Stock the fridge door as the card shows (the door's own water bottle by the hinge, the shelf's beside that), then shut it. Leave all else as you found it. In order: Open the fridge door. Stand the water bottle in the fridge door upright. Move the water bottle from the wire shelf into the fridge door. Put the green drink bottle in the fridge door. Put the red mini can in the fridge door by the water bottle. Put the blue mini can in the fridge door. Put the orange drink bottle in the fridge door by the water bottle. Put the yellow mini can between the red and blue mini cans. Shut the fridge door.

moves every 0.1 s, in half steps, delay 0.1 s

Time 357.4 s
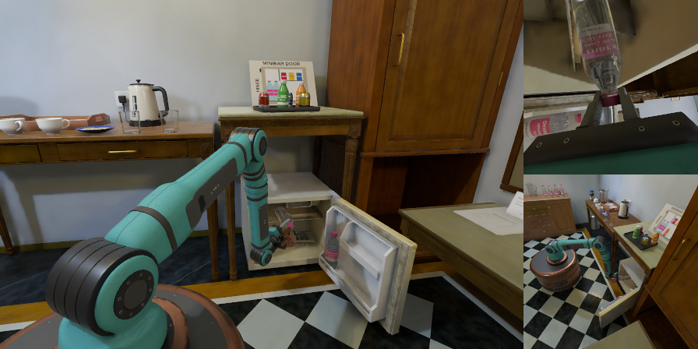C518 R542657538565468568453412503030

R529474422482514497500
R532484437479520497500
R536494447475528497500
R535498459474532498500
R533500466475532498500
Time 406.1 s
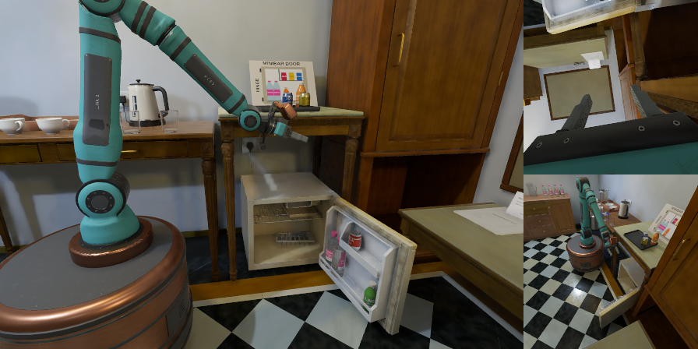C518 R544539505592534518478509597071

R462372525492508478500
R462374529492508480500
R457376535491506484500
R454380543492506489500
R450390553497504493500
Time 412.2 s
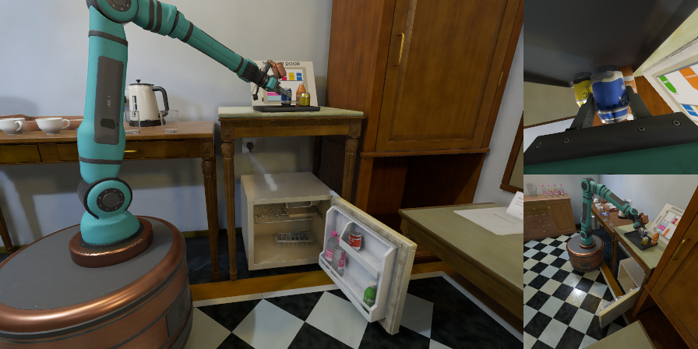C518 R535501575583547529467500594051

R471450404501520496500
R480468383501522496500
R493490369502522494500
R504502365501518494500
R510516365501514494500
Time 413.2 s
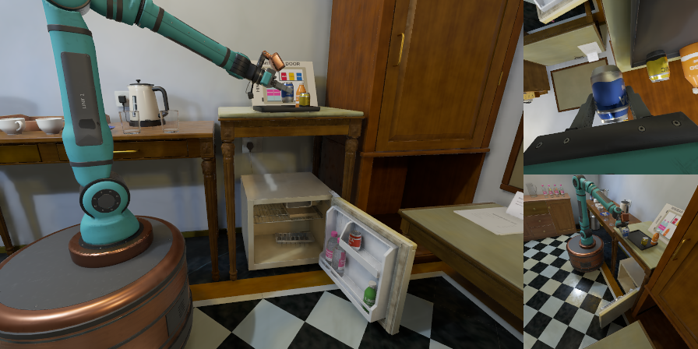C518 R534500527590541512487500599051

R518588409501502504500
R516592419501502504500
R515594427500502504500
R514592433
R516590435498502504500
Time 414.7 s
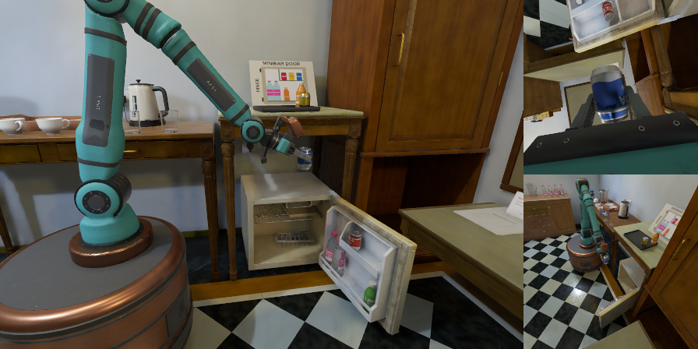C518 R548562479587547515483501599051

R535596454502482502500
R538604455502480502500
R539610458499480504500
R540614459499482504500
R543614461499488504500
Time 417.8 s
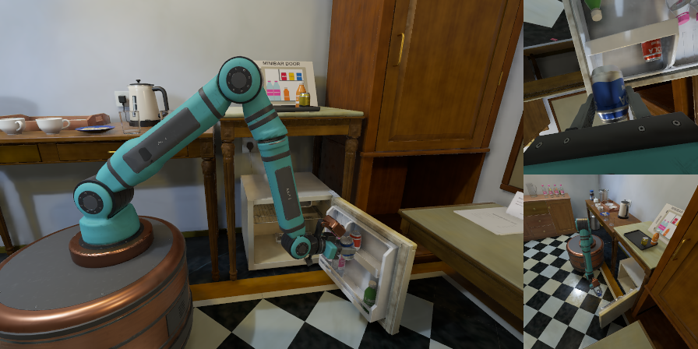C518 R589639457591526531467500595051

R563532526502500494500
R567530525502500494500
R566524523502500494500
R560516521
R557512520501500496500
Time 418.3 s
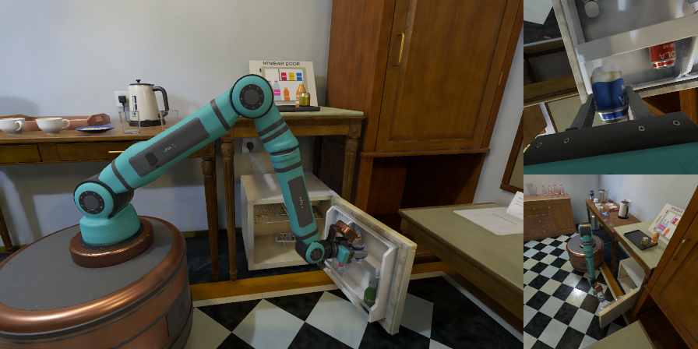C518 R603646462592523532467500595051

R550506520
R545504516
R540502514501500496500
R538500513
R533502514500500500500
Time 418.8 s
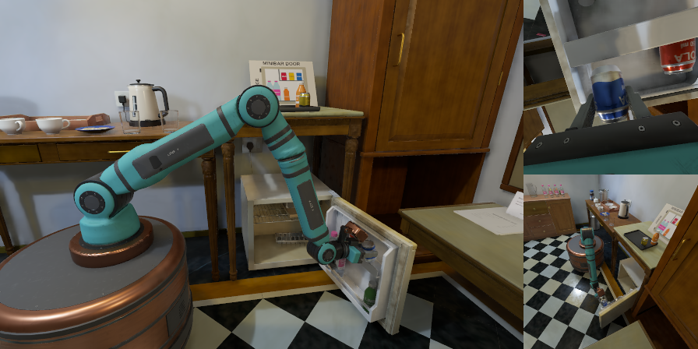C518 R614647466592521532467500594051

R531504513497500503500
R526510509495500509500
R523516508495500515500
R519522507493500521500
R514526507491500525500
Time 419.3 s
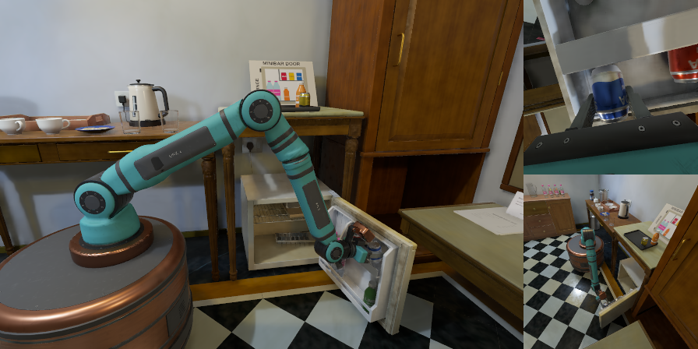C518 R620651468590529531467500594051

R511526504491500526500
R506524502491500525500
R504520499493500519500
R502516501495500513500
R500512500497502508500
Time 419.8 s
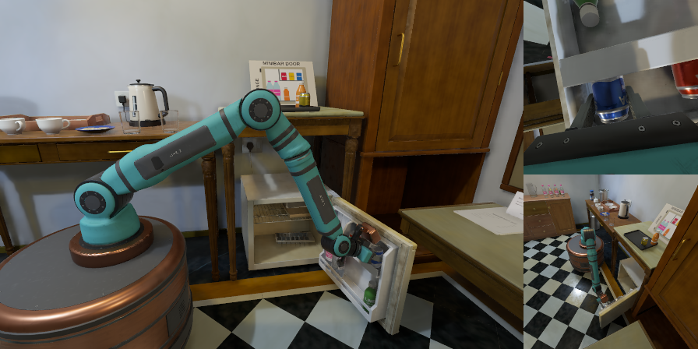C518 R622657469585544529467500594051

R500506500
R500502500499500502500
R500498500499500502510
R500498500499500502505
hold
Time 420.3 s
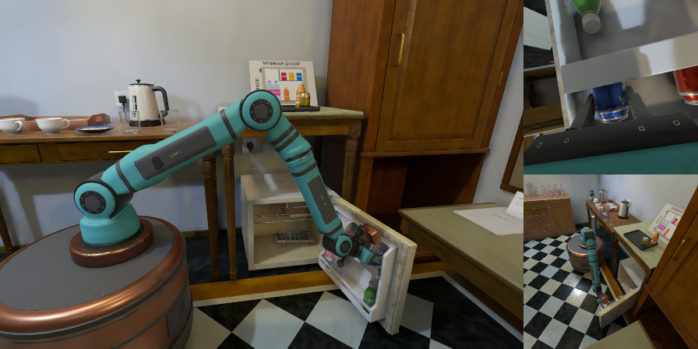C518 R622659469583548528468500595051

hold
R498496499
hold
hold
hold
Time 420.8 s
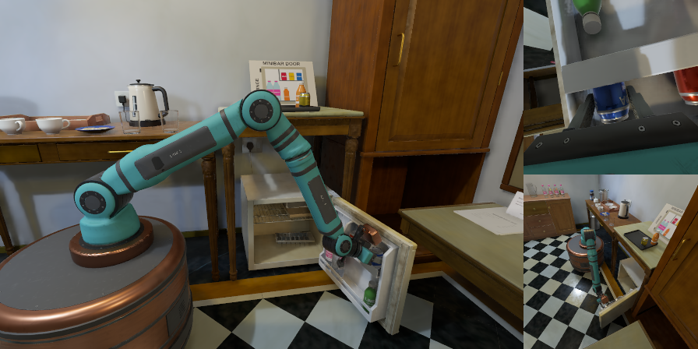C518 R622659469583548528468500595056

R490490499
R479484495
R462474487
R449468483
R436460478
R427450479
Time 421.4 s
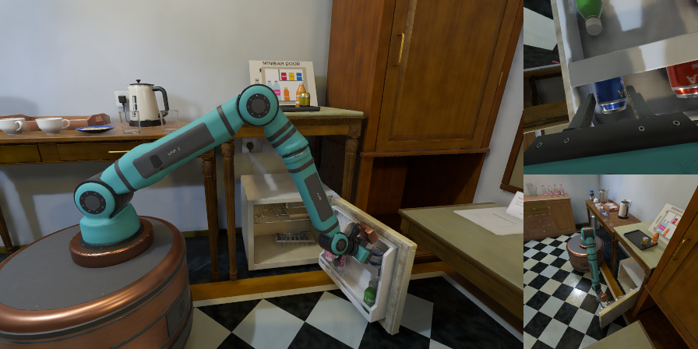C518 R616656467583548528468500595056

R416436480499498502500
R410424484499498504500
R408410492499498508500
R407404499500500511500
R410398509502500513500
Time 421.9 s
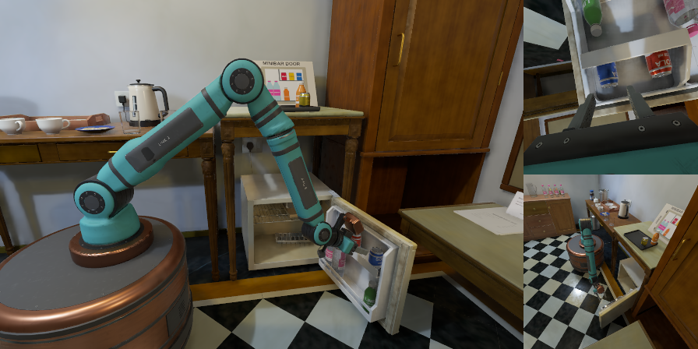C518 R598642463582549529467500594056

R412396516502500513500
R418392522502500513500
R419392525500500513500
R422390528499502510500
R423390528497502508500
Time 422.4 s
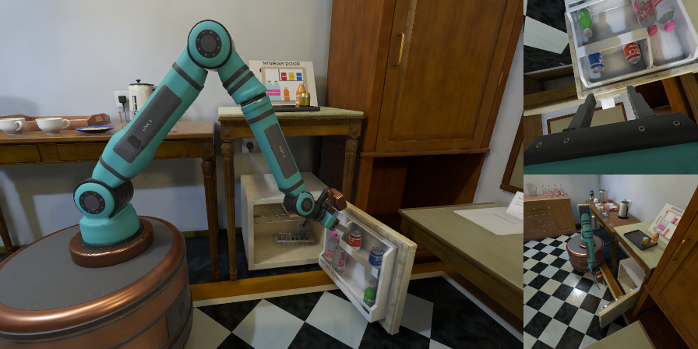C518 R578617467577557529467496594056

R425388527496504505500
R427388524495506503500
R432384528494506498500
R436382530494506494492
R441380534495506488500
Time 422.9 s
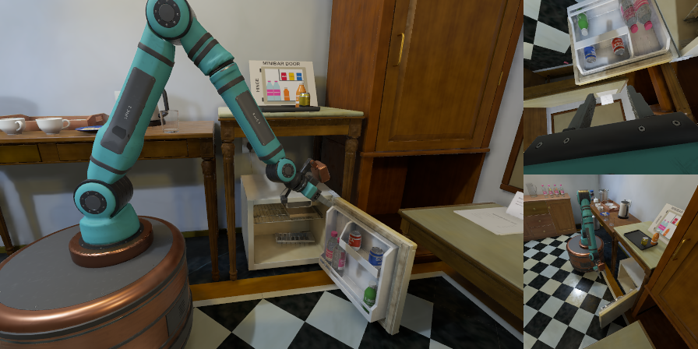C518 R562593473577560524471498596055

R447378537496508486500
R451376540497508482500
R455374544497508481500
R458374545500510477500
R462374546500510475500
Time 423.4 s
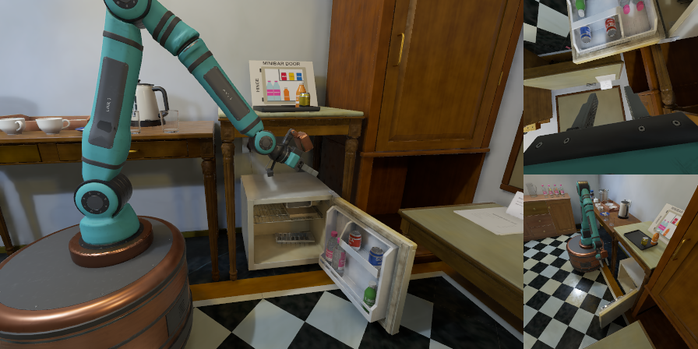C518 R551567481585550518477504597048

R463374547497512475500
R465374550497510477500
R466372551496510479500
R465374551493510481500
R466376554493508481500
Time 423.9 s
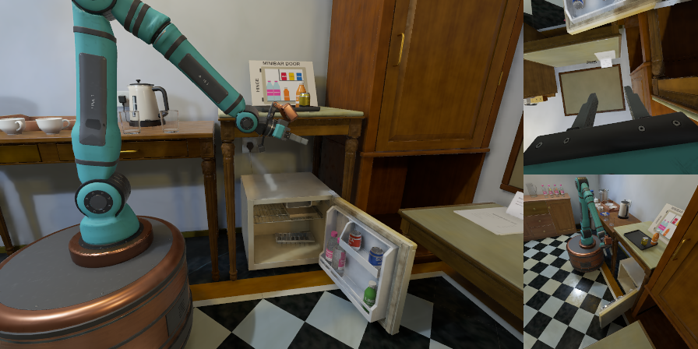C518 R544542491593536510485509599048

R464378558492508483500
R465380561492504485500
R464382565493502487500
R464386569493500487500
R464390577495498488500
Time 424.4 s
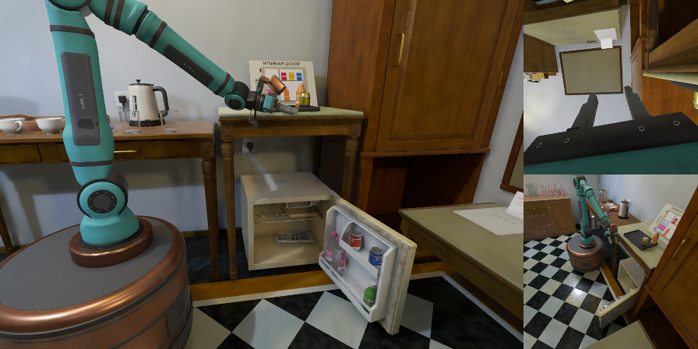C518 R536513505597524503492517598048

R465402588499494490500
R467412598505490492500
R471426610511484493500
R477440620516480496500
R481452631521476496500
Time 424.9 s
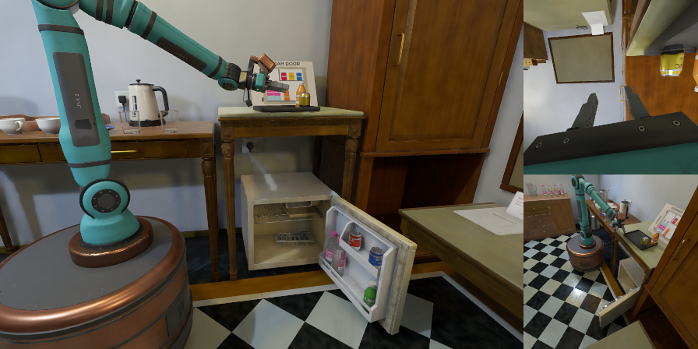C518 R529493526598518510487516598048

R486460635521474497500
R493468639521470498500
R501472639519468498500
R509478639515466498500
R518482636511468497500
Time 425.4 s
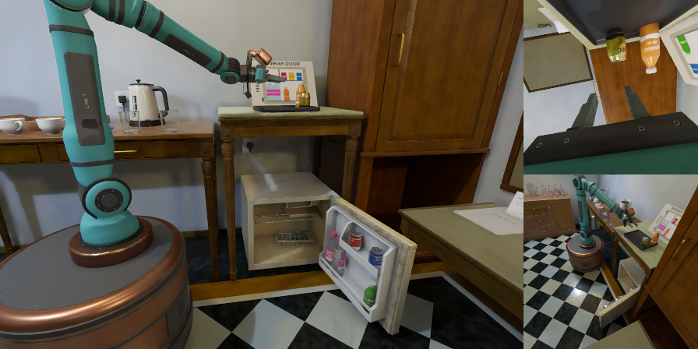C518 R527486553595514529470503595048

R535492626506472496500
R548502612502476494500
R556510584500484496500
R551512558502490496500
R534508530501496498500
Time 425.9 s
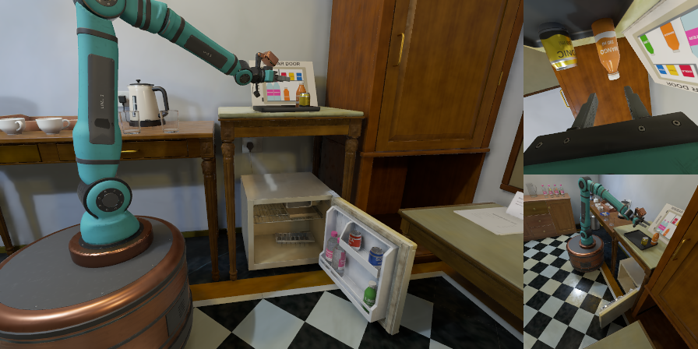C518 R535485580587510547452500588048

hold
hold
hold
hold
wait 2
R498498496
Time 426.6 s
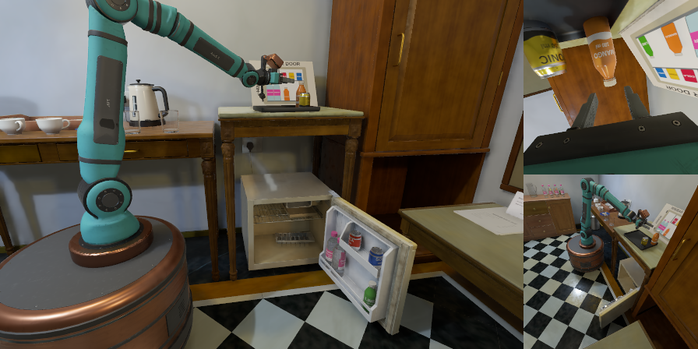C518 R539487584587509549451500587048

R498498495
hold
hold
hold
R510498506
R523500513
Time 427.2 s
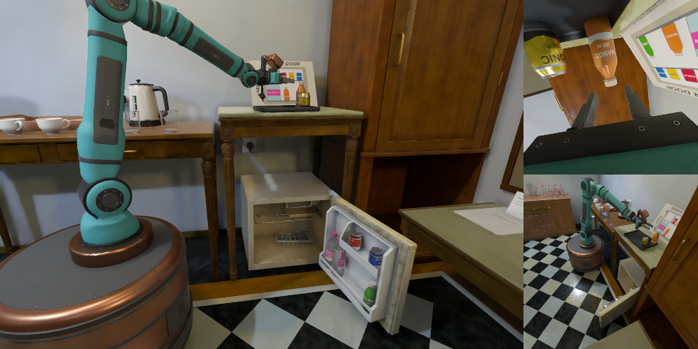C518 R540487583587509549451500587048

R537502521
R545502523
R546500524501498498500
R547500527
R544500525
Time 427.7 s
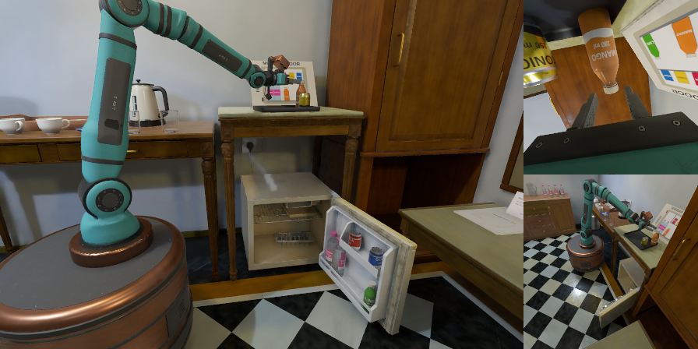C518 R549488589586509550450500587048

R540502523
R534500517
R527500513
hold
hold
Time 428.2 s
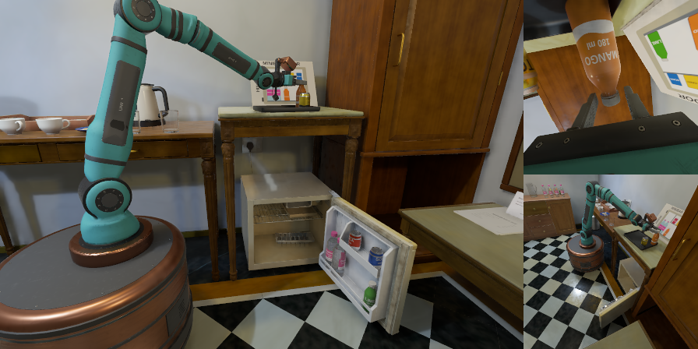C518 R557488593586508550450500587048

hold
R498498499500500500478
hold
hold
hold
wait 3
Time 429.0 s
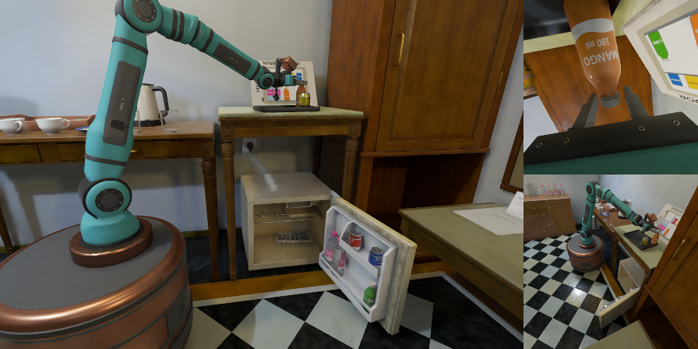C518 R557488593586509550450500587029

hold
hold
R498496499500500500496
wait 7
R495484497
R490472494
R478454485500502500500
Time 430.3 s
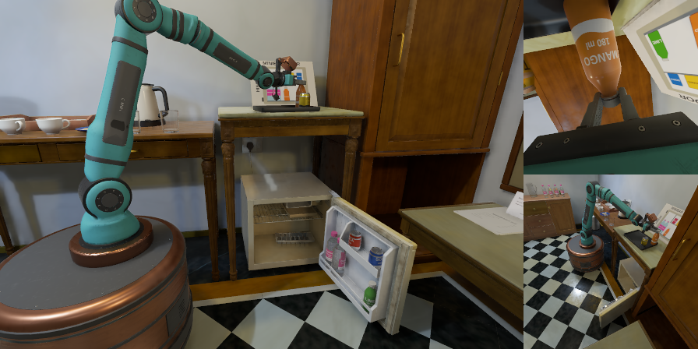C518 R556487593586509550450500587029

R466444476
R449434460500504500500
R436434443500506500500
R430442424501512503500
R434454407501518503500
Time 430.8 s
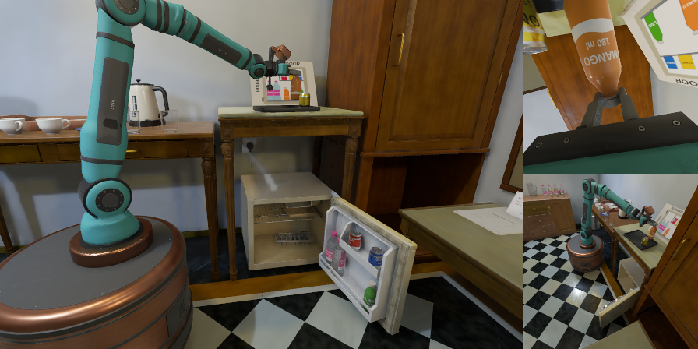C518 R547476585588509547453500588029

R448472389501526503500
R462488377499530502500
R480502367499534502500
R495510363500534500500
R508518361498534499500
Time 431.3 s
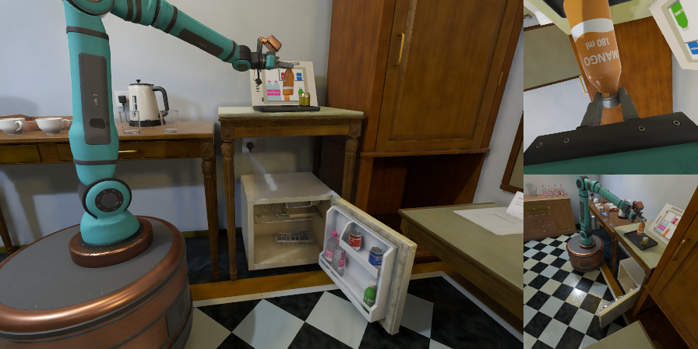C518 R538472557596511527473499596029

R515524363497532497500
R522534368495528495500
R527540373493524493500
R528554381493518493500
R529566394494514495500
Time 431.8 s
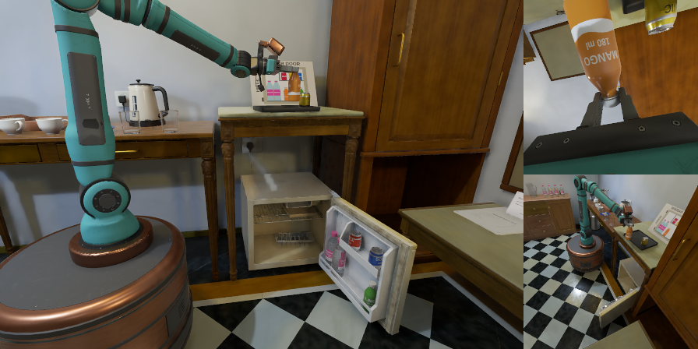C518 R542480529599508507492504600029

R527584410498506498500
R526596427502498500500
R523608445504490502500
R518612459504486504500
R514614471504482504500
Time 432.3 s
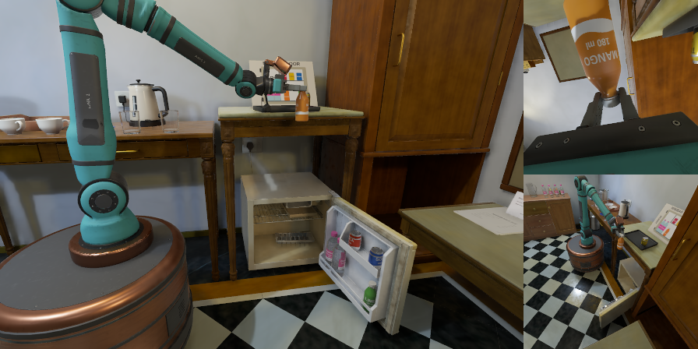C518 R548501514599507509490503599029

R512614479504478504500
R512612483504476502500
R512616486502474502500
R511618488502474500500
R509620490502472500500
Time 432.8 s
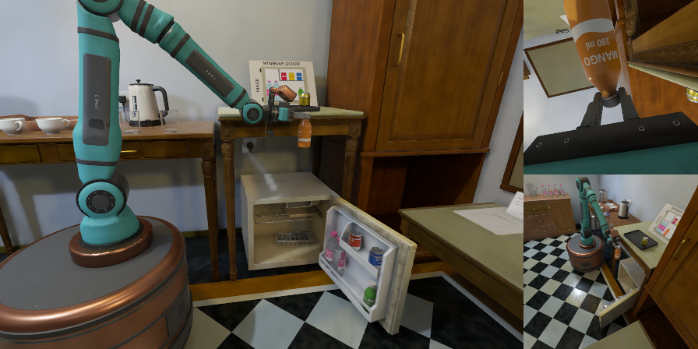C518 R551527510596509527473501596029

R509624490502472501500
R509626490499472502500
R509628488499474502500
R510626487498478504500
R511626485499482502500
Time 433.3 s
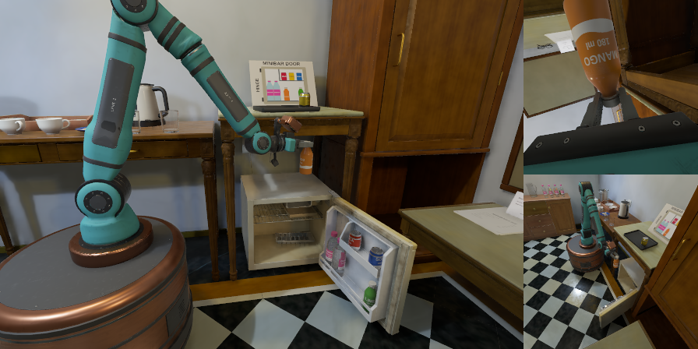C518 R553553508589510544456500590029

R513624484499484502500
R514624483500488500500
R516624481500490500500
R516624482500494500500
R517624480500496500500
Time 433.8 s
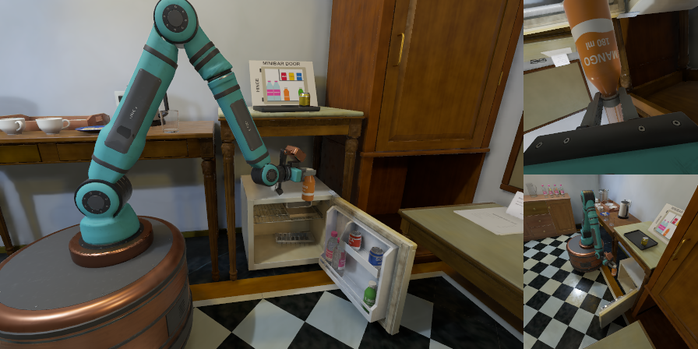C518 R557584504584511554446499584029

R518622479
R520622477499500497500
R522622476501504496500
R525622473501506496500
R526620471501510498500
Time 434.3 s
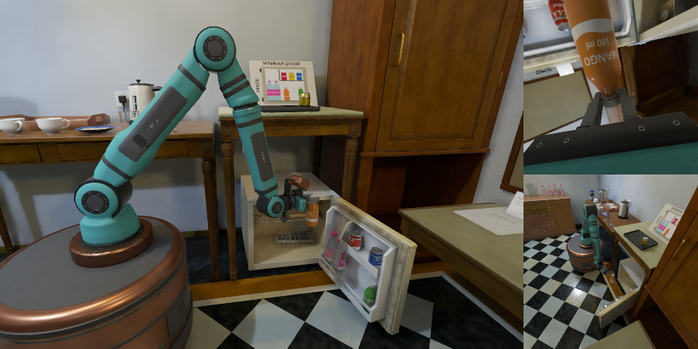C518 R562612498584509553447500585029

R527620472501512498500
R527620474501514498500
R527622477504514498500
R529622477504514497500
R529620479503516495500
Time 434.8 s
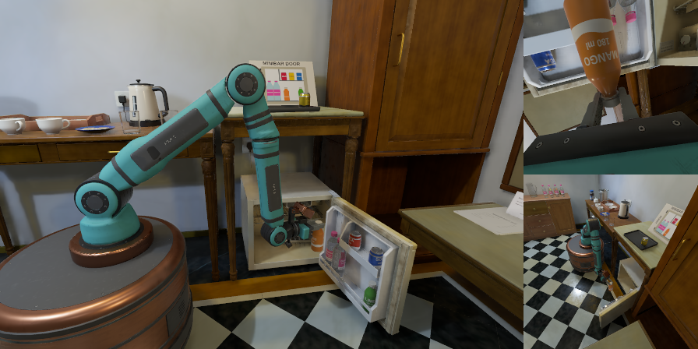C518 R569639493589507545455499589029

R530616481503518490500
R527610484503518488500
R524594486503516488500
R517572490504512491500
R509540493
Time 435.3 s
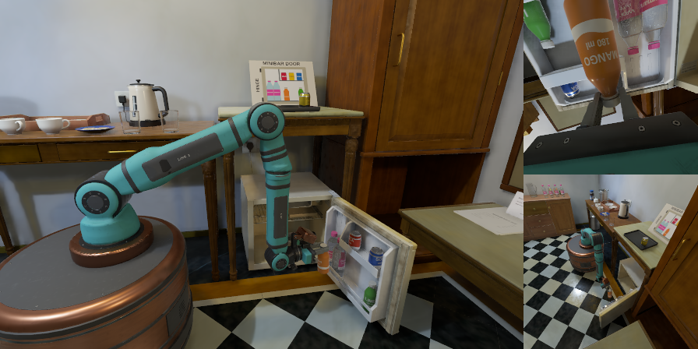C518 R575663489594500534466500594029

hold
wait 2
R500496500
hold
R500496500499500497500
R508500503
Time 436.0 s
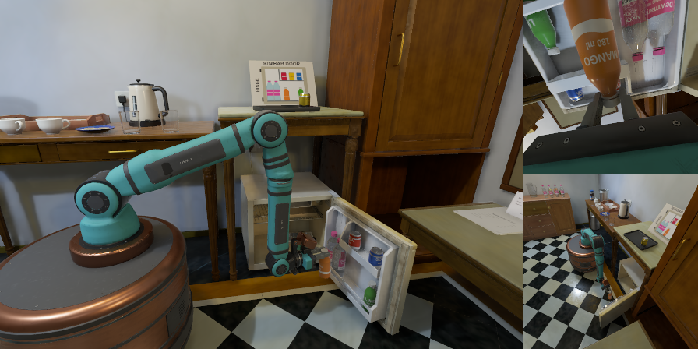C518 R575665489594499533467500594029

R523510508
R543522515
R562532522499502502500
R570536524
R572530525499500504500
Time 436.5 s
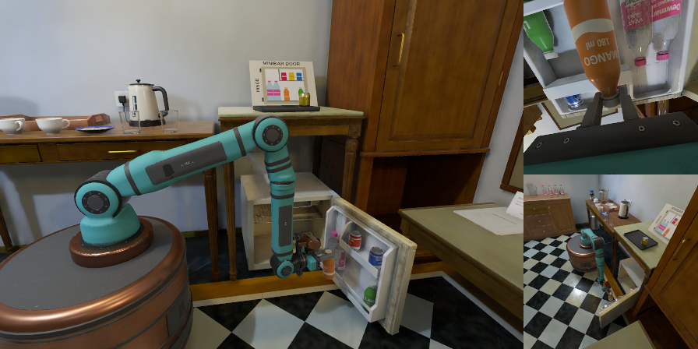C518 R582669491594498533467500594029

R568522523
R564512522499500504500
R558504522499500504500
R554500521499500504500
R549498517
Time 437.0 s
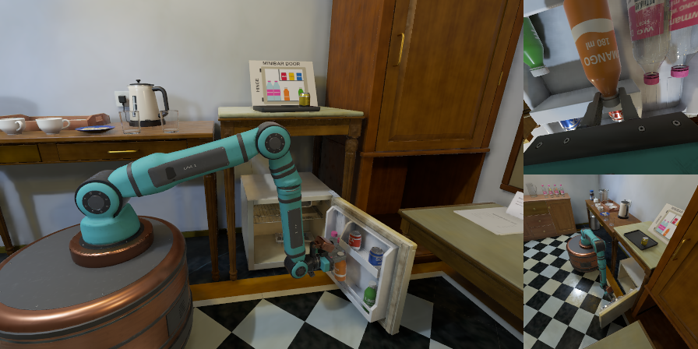C518 R598674496595501532467500595029

R543498515499500502500
R536498512
R532500511
R525506508501500496500
R515514505503500492500
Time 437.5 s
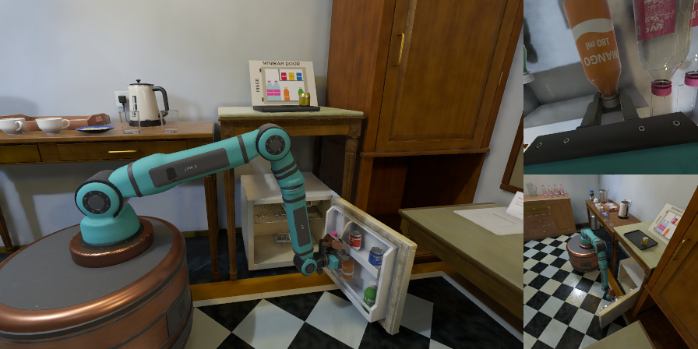C518 R607675499594503533467500595029

R508522503
R504530501
R502534501
R502534501497500501500
R502534501496500505500
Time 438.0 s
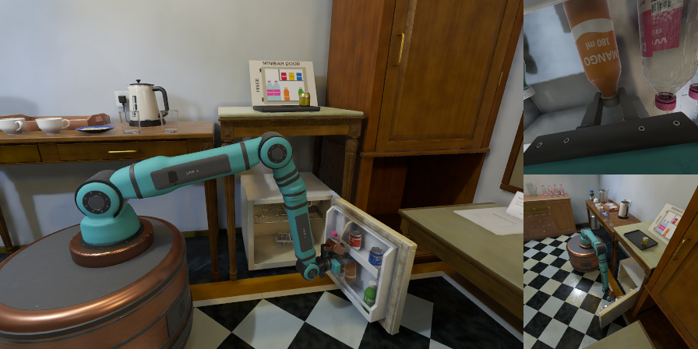C518 R609682500595500533467500595029

R504528501497500509500
R504524501497500509500
R504520501497500508500
R502516501498500506500
R502510501499500504500
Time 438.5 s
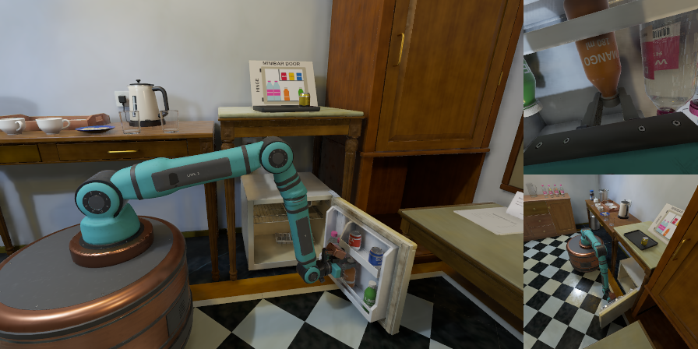C518 R610689500594506533467501595029

R500504500
R500502500499500502500
R500498500499500502511
R500496500
hold
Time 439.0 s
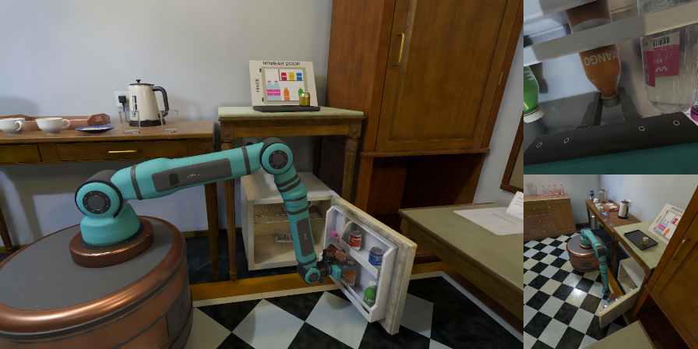C518 R610690500594508533467500594040

hold
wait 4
R499498502
hold
hold
R500496500
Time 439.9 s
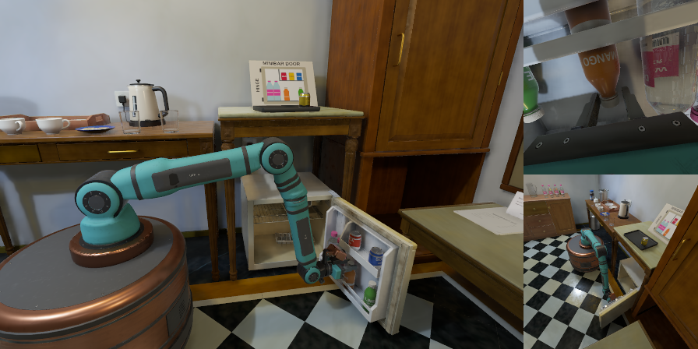C518 R610691501594509533467501594040

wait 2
R489494496
R475494491
R458492486
R445492481
R429488478
R417484476499498504500
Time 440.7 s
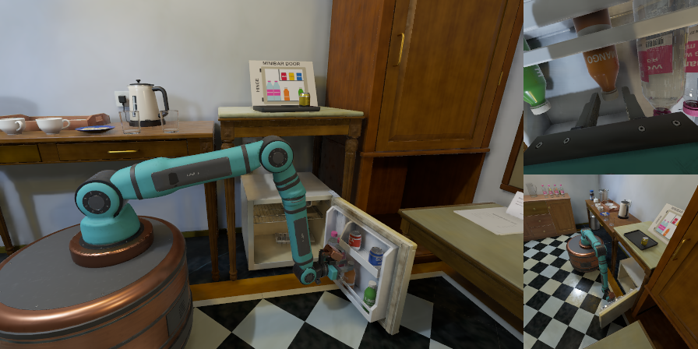C518 R603690498594509532467501595040

R406478478499496510500
R400470482497494520500
R403460491496492528500
R409454499495490537500
R419448506495488541500
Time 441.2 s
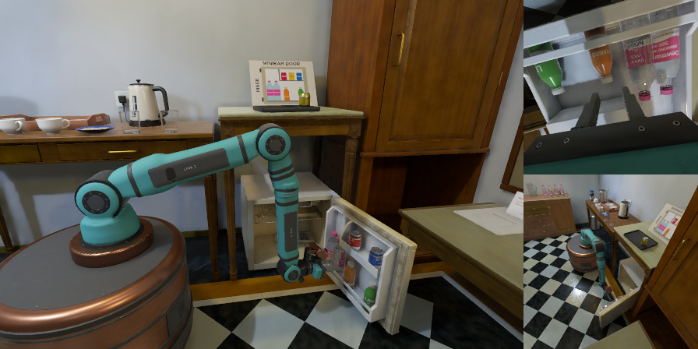C518 R583684494591521536464498593040

R425442511495488545500
R429430514496488546500
R428418517496488546500
R426406513492490542500
R427398511491492540500
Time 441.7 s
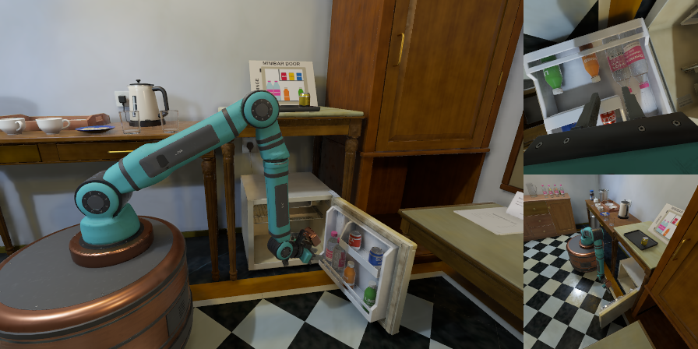C518 R566671496576550542458488590040

R430390503487494533500
R437384497485496528500
R443378493484500521500
R449374492484504515500
R456370491486508507500
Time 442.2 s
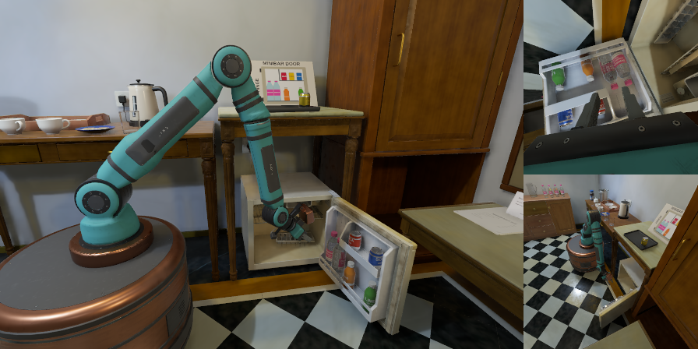C518 R552647496562569538459488590040

R465368491489510500530
R468366493492510494500
R473366498493512491500
R475364499492514486500
R476364502494514483500
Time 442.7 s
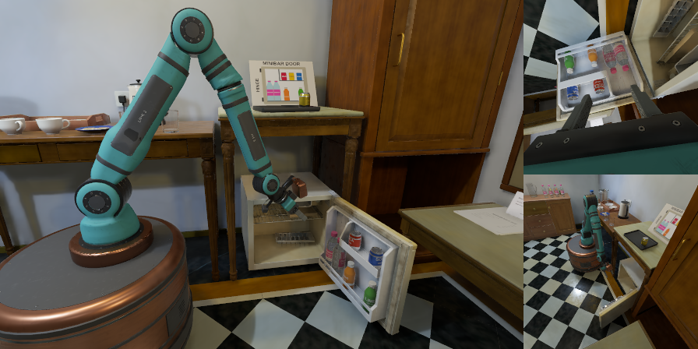C518 R545618495566570527466495594070

R476362502495516479500
R479362501497516478500
R479362502497516476500
R481362501494516476500
R481362503494516474500
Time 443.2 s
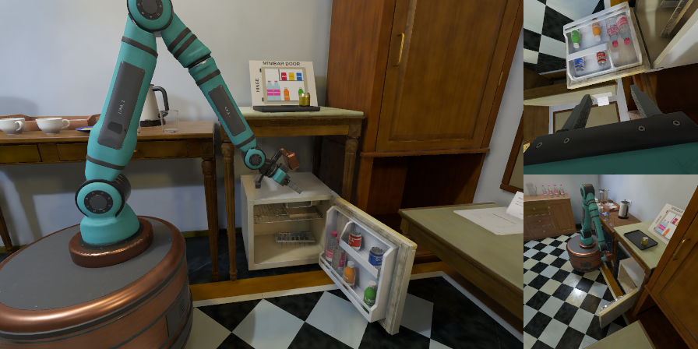C518 R540588495579559516477503597070

R480362506491514476500
R480362510490512476500
R482362513489510478500
R481362517491506480500
R481364520490504483500
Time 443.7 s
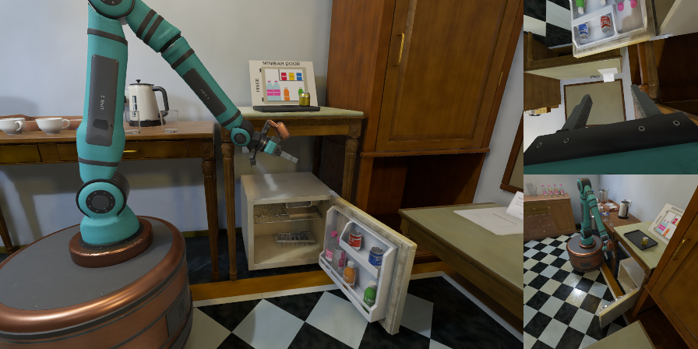C518 R536558497589545505488513598070

R481364524490504483500
R481366528490504483500
R481366532491502485500
R481368539493500487500
R481372545495498490500
